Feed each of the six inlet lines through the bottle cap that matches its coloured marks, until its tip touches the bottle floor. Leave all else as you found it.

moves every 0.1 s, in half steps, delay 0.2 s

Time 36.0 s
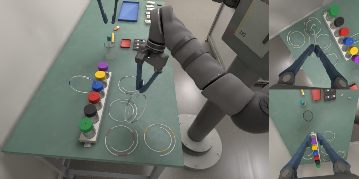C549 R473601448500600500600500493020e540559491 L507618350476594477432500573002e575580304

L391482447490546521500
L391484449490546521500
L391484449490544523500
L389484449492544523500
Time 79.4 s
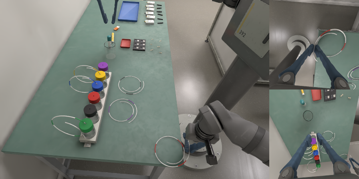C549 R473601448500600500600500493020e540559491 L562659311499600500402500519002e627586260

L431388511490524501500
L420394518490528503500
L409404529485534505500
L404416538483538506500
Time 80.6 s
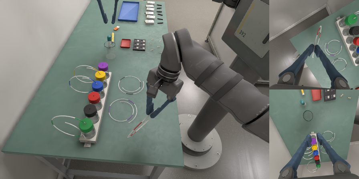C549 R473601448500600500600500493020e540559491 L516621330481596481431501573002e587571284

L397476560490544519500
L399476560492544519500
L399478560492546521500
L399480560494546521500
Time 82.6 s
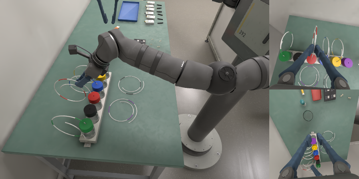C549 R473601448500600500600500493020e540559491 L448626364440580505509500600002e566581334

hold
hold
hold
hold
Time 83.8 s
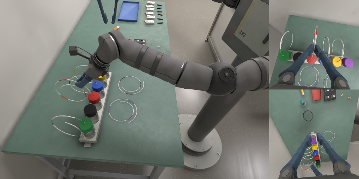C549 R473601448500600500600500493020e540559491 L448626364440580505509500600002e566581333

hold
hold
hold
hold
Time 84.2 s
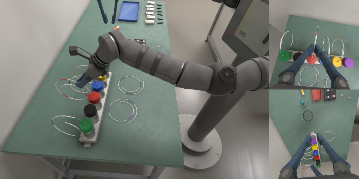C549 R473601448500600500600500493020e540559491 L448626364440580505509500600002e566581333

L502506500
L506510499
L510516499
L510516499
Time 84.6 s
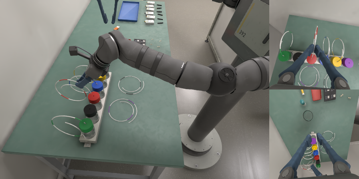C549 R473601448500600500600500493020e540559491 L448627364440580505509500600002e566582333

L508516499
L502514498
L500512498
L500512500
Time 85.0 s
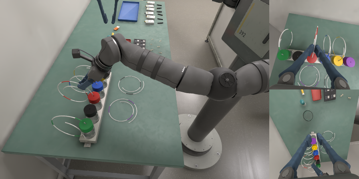C549 R473601448500600500600500493020e540559491 L449629363440580505509500600001e567584331

L502514500
L502514500
hold
L500506500
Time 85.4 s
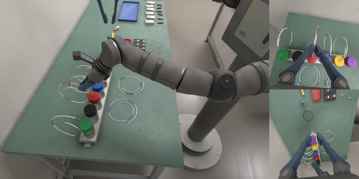C549 R473601448500600500600500493020e540559491 L450631363440580505509500600001e567585331

hold
hold
hold
hold
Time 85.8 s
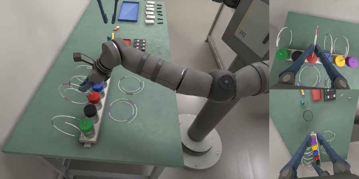C549 R473601448500600500600500493020e540559491 L450632363440580505509500600001e567586331

L510506499501500514500
L520514498503500528500
L524526498504500537500e544570404
L522530500504500537500
L516532502505502533500
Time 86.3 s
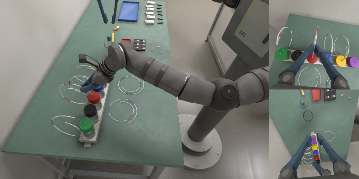C549 R473601448500600500600500493020e540559491 L452634363431572505508500600002e571593321

L514532501503502530500
L510524501504502524500
L508516501502500516511
hold
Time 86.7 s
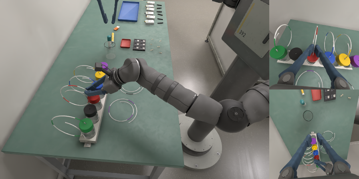C549 R473601448500600500600500493020e540559492 L454639363419558507509500600002e577602313

L502504500500500502500
hold
L498498502
L494486501500500496500
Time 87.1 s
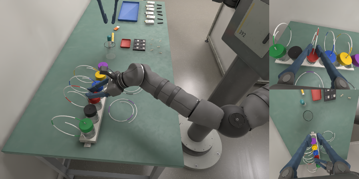C549 R473601448500600500600500493020e540559491 L455640363417556507509500600013e579604312

L490474501499500492500
L482468502499500488500
L476472504497500486500
L478478502499500488500
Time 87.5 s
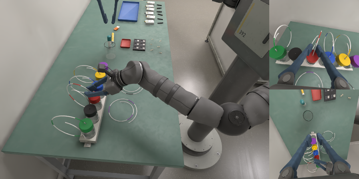C549 R473601448500600500600500493020e540559491 L453637363419559507509500600013e576601313

L486486503499500492500
L494494499
hold
hold
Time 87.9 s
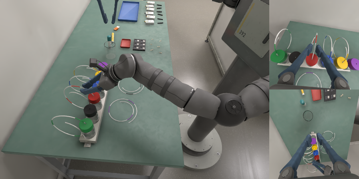C549 R473601448500600500600500493020e540559491 L451634364423563507509500600013e573596317

L500500500500500500487
hold
hold
hold
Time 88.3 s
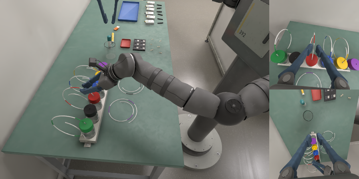C549 R473601448500600500600500493020e540559491 L450634364423563507509500600013e573596317

hold
hold
L500502498500500502500
L506506499501500512500
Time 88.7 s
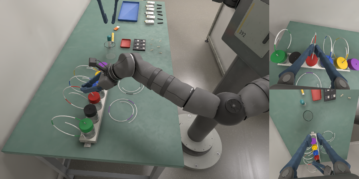C549 R473601448500600500600500493020e540559491 L450634364423563507509500600001e573596317

L512512497502500524500
L518518498505500535500
L520520498504500539500
L520520500504500541500
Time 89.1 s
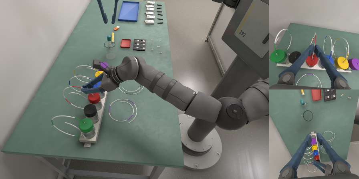C549 R473601448500600500600500493020e540559491 L452635363416554507509500600001e577601313

L518518502504500541500
L514516499503500530500
L508510501502502520512
L504504500
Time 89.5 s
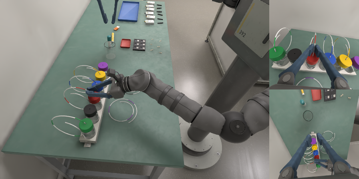C549 R473601448500600500600500493020e540559492 L455639363406534508508500600001e585614311

hold
hold
L498498500
L494492499499498492500
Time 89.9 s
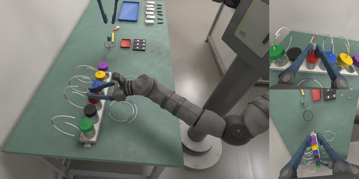C549 R473601448500600500600500493020e540559491 L456639363405531509509500600013e586616310

L490484501500498482500
L484478500497500470500
L482482502496500461500
L480482502496500455500
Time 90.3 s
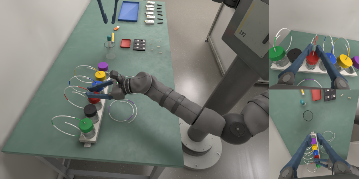C549 R473601448500600500600500493020e540559491 L454637363408539508509500600013e583611311

L481484504496500455500
L488484503498500464500
L494490503498502478500
L498496502499502488500
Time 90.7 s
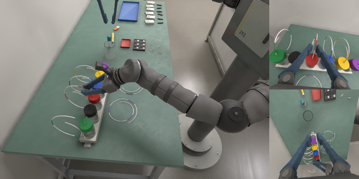C549 R473601448500600500600500493020e540559491 L451634363420559507508500600013e574597315

hold
hold
L500500500500500500487
L500500500
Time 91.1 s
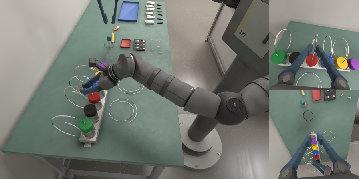C549 R473601448500600500600500493020e540559491 L450634364423564507509500600013e573594317

hold
hold
L502502500500498502500
L508512499501498512500
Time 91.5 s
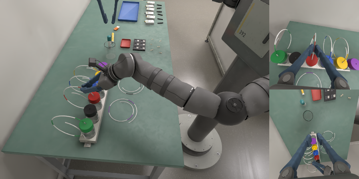C549 R473601448500600500600500493020e540559491 L450634364423563507509500600001e573595317

L516522498502500524500
L522530496503500534500
L522530498504500539500
L518524500503500530500
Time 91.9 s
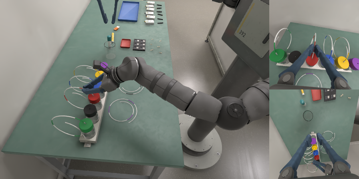C549 R473601448500600500600500493020e540559491 L453637363415552507508500600001e577601313

L512516501502502520500
hold
hold
hold
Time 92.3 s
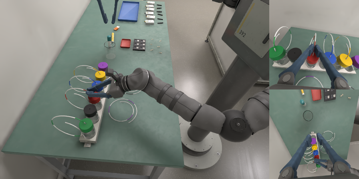C549 R473601448500600500600500493020e540559491 L455639363410542508509500600001e582609310

hold
L500504498500500500519
hold
hold
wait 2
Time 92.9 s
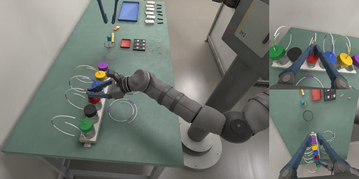C549 R473601448500600500600500493020e540559491 L455639363409542508509500600001e582609310

hold
L506492501501498494500
L516482500499498486500
L526472497498500478500
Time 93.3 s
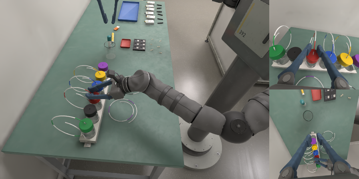C549 R473601448500600500600500493020e540559491 L455640363410542508509500600020e582609310

L535466495497500472500
L531470495497500474500
L520480500
hold
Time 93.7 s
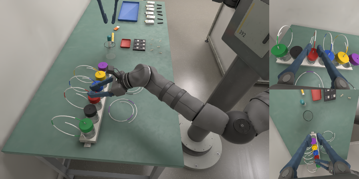C549 R473601448500600500600500493020e540559491 L459635363415553507509500600020e580602306

hold
hold
hold
L534500501501490490493
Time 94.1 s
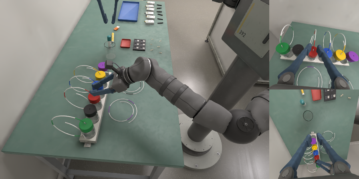C549 R473601448500600500600500493020e540559491 L461634363418557507509500600020e580601306

L566500503500478480500
L588502509501470472500
L587506517499466468500
L578516526501466466500
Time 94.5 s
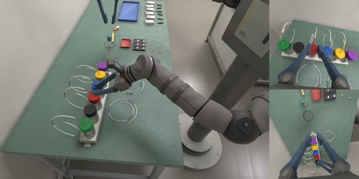C549 R473601448500600500600500493020e540559491 L467634363422562502502499600020e580601306

L571520535503464466500
L566524539505464466500
L564526541505464466500
L562528542507464467500
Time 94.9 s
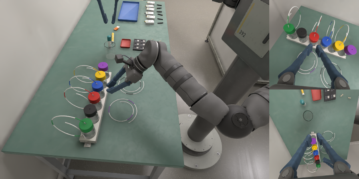C549 R473601448501600500600499493020e540559491 L480636367435576489482499598013e577602314

L562530544509464467500
L562532544511464467500
L562532544513466469500
L562534544513466469500
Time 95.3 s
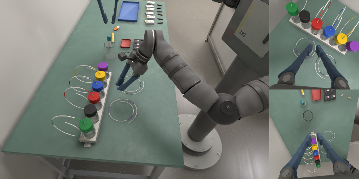C549 R473601448500600500600500493020e540559491 L492641376456588482460499592013e573602325

L562536544515466471500
L564538547517466472500
L562538544519464472500
L562538546521464474500
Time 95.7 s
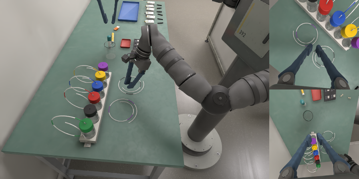C549 R473601448500600500600500493020e540559491 L501647382473595482444500583013e572603332

L560540546523466476500
L556552544522468478500
L549564537522470480500e519544510
L534574526518476484500
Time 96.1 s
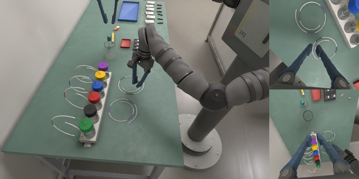C549 R473601448500600500600500493020e540559491 L512653390490599491428499570013e573606335

L519572514511484489500
L506550505
L502526500502498498500
L500508500
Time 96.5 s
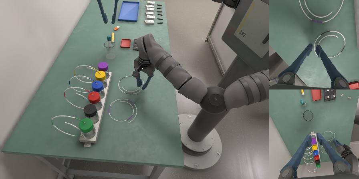C549 R473601448500600500600500493020e540559491 L517665394500600499420500560013e576613337

hold
hold
hold
L500506500
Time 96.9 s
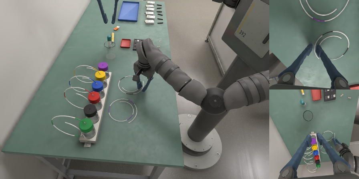C549 R473601448500600500600500493020e540559491 L517667394500600500420500559013e577613337

L500512500
L500518500
L500518500500496500487
L500516500500484500500
L500510500500468500500
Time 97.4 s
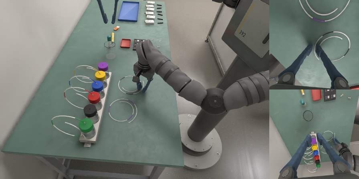C549 R473601448500600500600500493020e540559491 L517670394500600500419500559013e577614337

L502506500500458500500
L506502503500452500500
L517502510500452500500
L530502519500450500500
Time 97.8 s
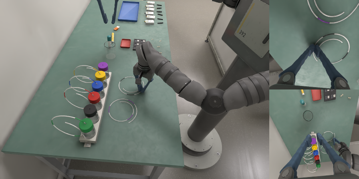C549 R473601448500600500600500493020e540559491 L518671394500600500409500541000e578615337

L540500524500452500500
L542500526500452500500
L541500528500452500500
L539500530500452500500e507510507
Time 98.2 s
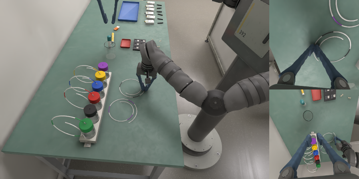C549 R473601448500600500600500493020e540559491 L523671398500600500401500513000e579616336

L537500532500450498500
L533500531500456498513
L522500522500482498500
L515500512500512500500
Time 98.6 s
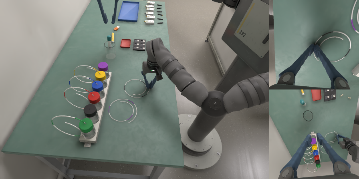C549 R473601448501600500600500493020e540559491 L529671403500600500401500485000e579617337

L522500502500528500500
L538500500500526500500
L566502501
L588502503
